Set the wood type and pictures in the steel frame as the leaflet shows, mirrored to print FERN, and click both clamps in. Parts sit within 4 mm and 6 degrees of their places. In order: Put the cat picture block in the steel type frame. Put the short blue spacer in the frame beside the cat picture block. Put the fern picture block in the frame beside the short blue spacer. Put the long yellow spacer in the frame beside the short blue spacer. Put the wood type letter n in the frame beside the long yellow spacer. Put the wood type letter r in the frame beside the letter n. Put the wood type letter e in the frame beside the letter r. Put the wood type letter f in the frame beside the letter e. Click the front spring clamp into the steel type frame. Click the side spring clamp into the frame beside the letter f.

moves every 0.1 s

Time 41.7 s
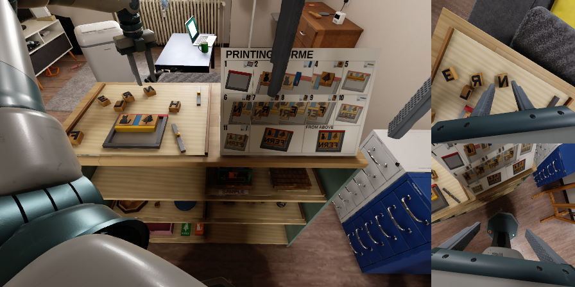C546 R537537303500600500583500445128e612487267 L432602431500600499578500562047e403512354

L501503499
hold
hold
L500499499
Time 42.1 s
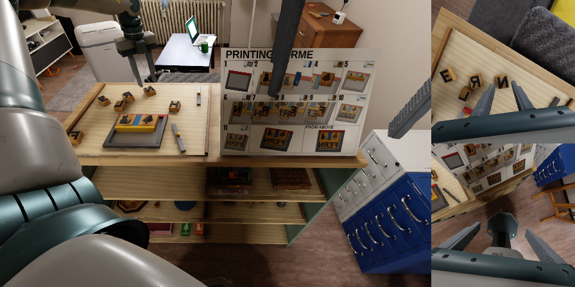C546 R537537303500600500583500445128e612487267 L432603432500600500578500562047e403512354

hold
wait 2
L500503499
L499509499
L499515499
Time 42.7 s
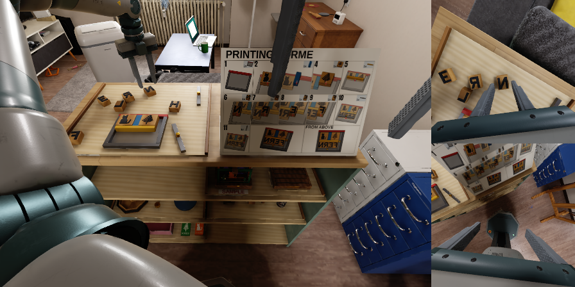C546 R537537303500600500583500445128e612487267 L432605432500600500578500562047e403513354

L499518499
L499516499
L500513499
L500508499
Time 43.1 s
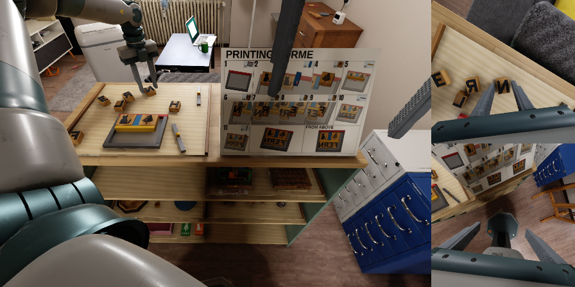C546 R537537303500600500583500445128e612487267 L432611432500600500578500562047e404515356

hold
hold
hold
L500499498500500500484
hold
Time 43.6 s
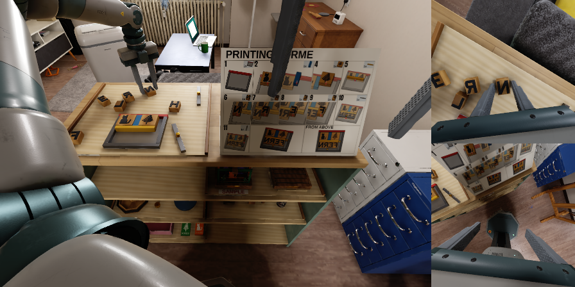C546 R537537303500600500583500445128e612487267 L432612432500600500578500562035e404516356

hold
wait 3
L500495499
L500489498
L501477498
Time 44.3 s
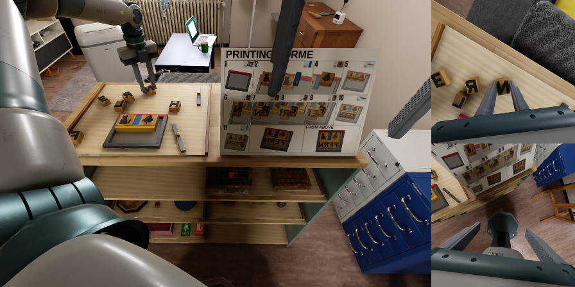C546 R537537303500600500583500445128e612487267 L432610432500600500578500562035e404516356

L500467495500501500500
L499468487500504500500
L497475475500507500500
L493486458500512500500
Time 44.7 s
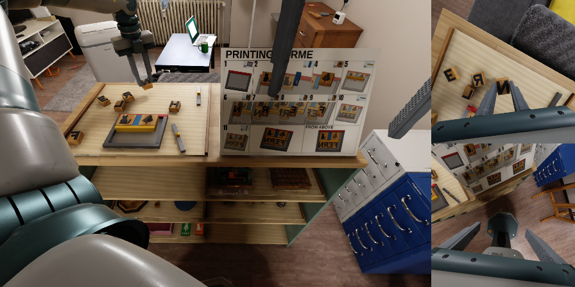C546 R537537303500600500583500445128e612487267 L431601427500600501581499558035e400512352

L491493444500515501500e452508467
L490497438499517501500
L492499440499517500500
L493499443499517500500e467504468
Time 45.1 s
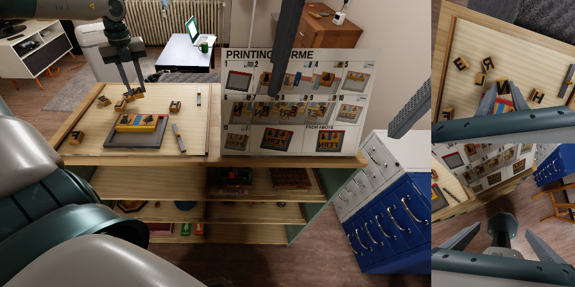C546 R537537303500600500583500445128e613487267 L429600409500600501591499541035e384516340

L493500441499517500500e479481465
L491499437499518501500e490457460
L489498431499519501500e490457455
L488498426499520501500e486466451
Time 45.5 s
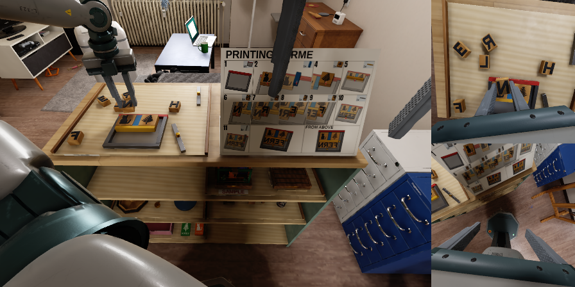C546 R537537303500600500583500445128e612487267 L426601388500600502598500521035e377506326

L488499428499520500500e484477452
L489500437498517500500
L492501453498513500500
L496504471
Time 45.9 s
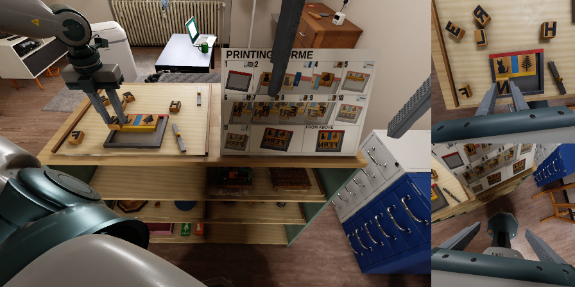C546 R537537303500600500583500445128e613487268 L424601369500600501600500502035e372499311

L498506485499504500500
L499507494
L500505497
L500503498
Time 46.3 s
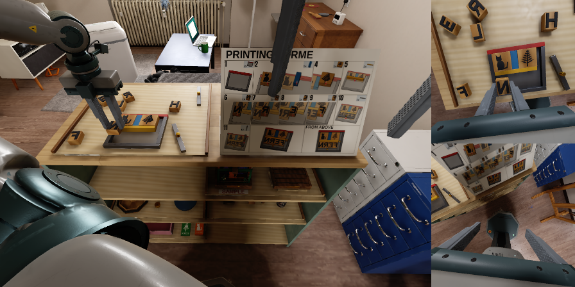C546 R537537303500600500583500445128e613487268 L423603366500600500600500500035e371500309

L500501498
hold
hold
L500499499
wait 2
L500504500
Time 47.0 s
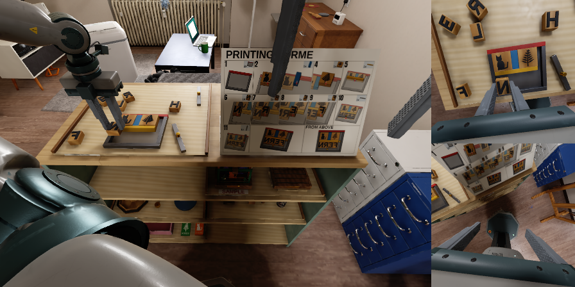C546 R537537303500600500583500445128e613487268 L423604367500600500600500500035e371500309

L500509500
L500515500
L500516500
L500514499
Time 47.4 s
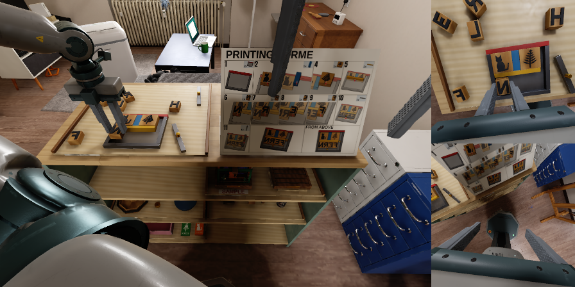C546 R537537303500600500583500445128e613487268 L423609367500600500600500500035e371502311

L500510499
L499506500
L497502502
L497500502
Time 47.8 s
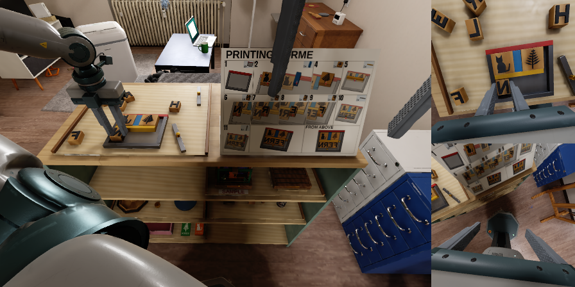C546 R537537303500600500583500445128e613487268 L422611368500600500600500500035e371503313

L498499501500500500510
L500499500500500501507
hold
hold
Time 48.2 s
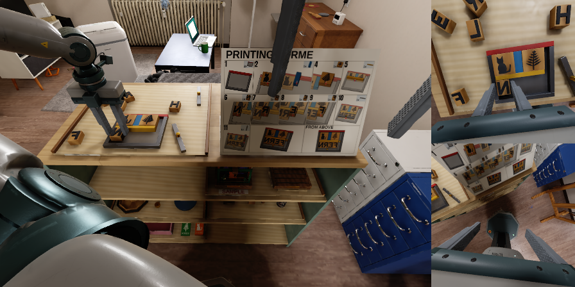C546 R537537303500600500583500445128e613487268 L422611368500600500600500500042e371504313

hold
hold
L500494498
L500489499
L500479500
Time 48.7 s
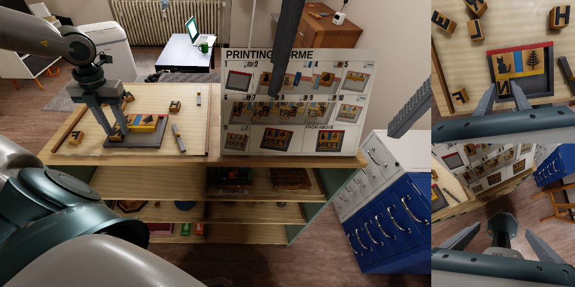C546 R537537303500600500583500445128e613487268 L422610368500600500600500500042e371503313

L499471504500498500500
L498472515500494500500e504492499
L495478530501489500503e507498511
L493488548500483500500e509508526
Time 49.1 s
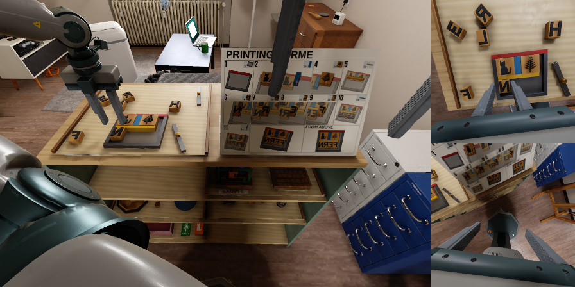C546 R537537303500600500583500445128e613487268 L421602373500600500600500506045e372500312

L491494561500478500500e511517537
L490498569500475500500e514522544
L489499572501474500500e517523545
L489499571501474500500
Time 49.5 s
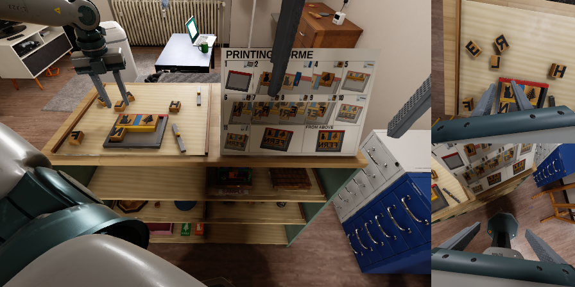C546 R537537303500600500583500445128e613487267 L418601394500600499595500532045e376506325

L490499569502474500500e520528544
L491499561502477500500e521525540
L492501551502481500500
L494502534501487500500
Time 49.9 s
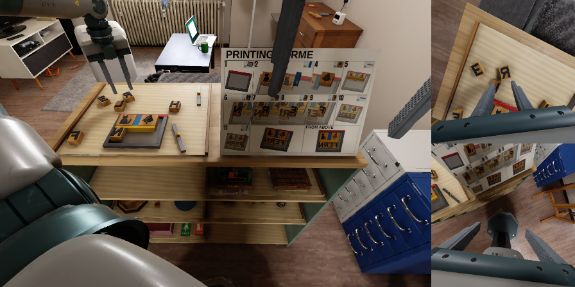C546 R537537303500600500583500445128e613487267 L414601416500600499583500556045e383514338

L497504519
L499504508502497501500
L499505502
L500504500
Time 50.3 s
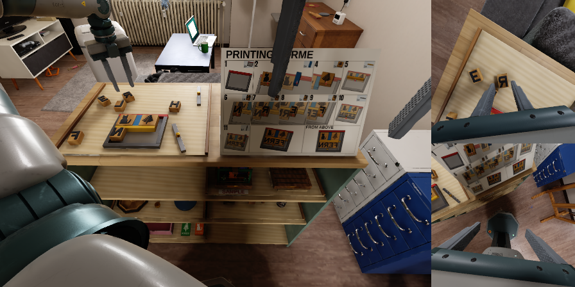C546 R537537303500600500583500445128e613487267 L413602421500600500579500562045e386515342

hold
L500501498500500500500
hold
hold
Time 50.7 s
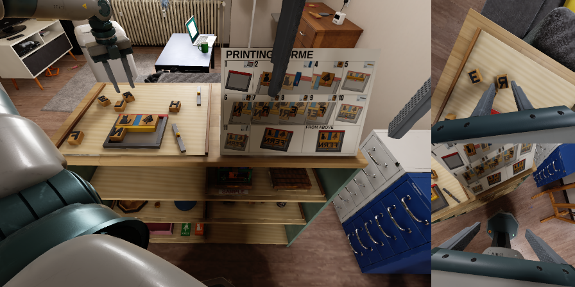C546 R537537303500600500583500445128e613487267 L413604421500600500579500562045e386515342

hold
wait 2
L500503499
L500508499
L499515500
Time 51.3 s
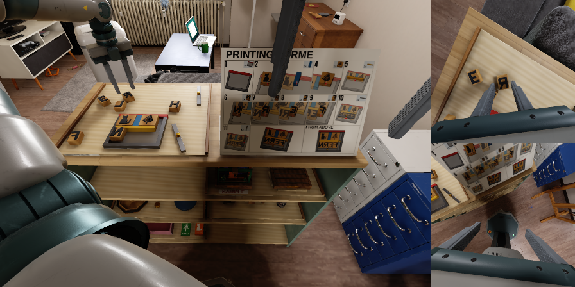C546 R537537303500600500583500445128e613487267 L413605421500600500579500562045e386516343

L499517500
L500516500
L500512499
L501508498
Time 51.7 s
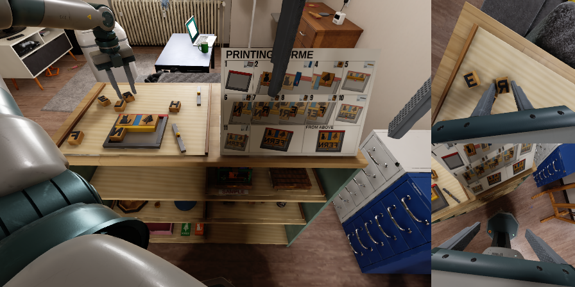C546 R537537303500600500583500445128e613487267 L413611421500600500579500562045e387518344

L500504498
hold
hold
L500499498500500500484
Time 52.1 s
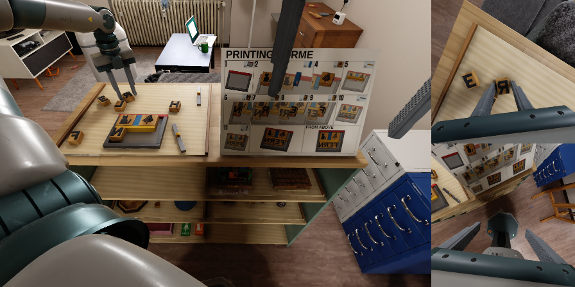C546 R537537303500600500583500445128e613487267 L413612421500600500579500562045e386519344

hold
hold
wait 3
L500495499
L500489498
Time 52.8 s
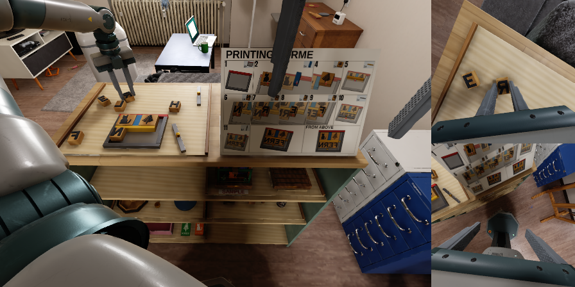C546 R537537303500600500583500445128e613487267 L413612421500600500579500562033e386519344

L501477498
L502468496501501500500
L505468486500504500500
L510475473500509500500e490488484
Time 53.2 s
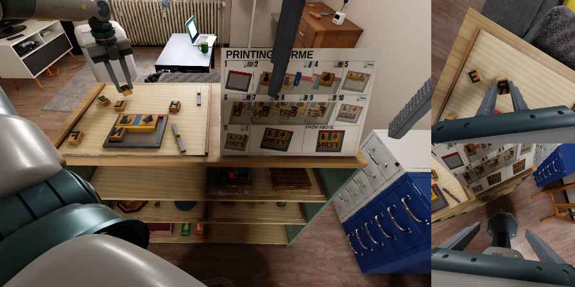C546 R537537303500600500583500445128e613487267 L414603419500600501580500560033e385516342

L517486454499515500500e484487476
L523493439500520500500e479487469
L528497427499524500500e478487466
L531498420499527500500e479486465
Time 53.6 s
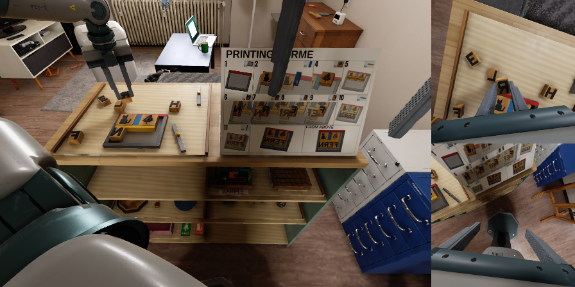C546 R537537303500600500583500445128e613487267 L422600400500600501592500540033e379511331

L532499417499528500500e484485467
L532499417499528500500e488485470
L528500426498525500500e491488476
L523501438498521500500
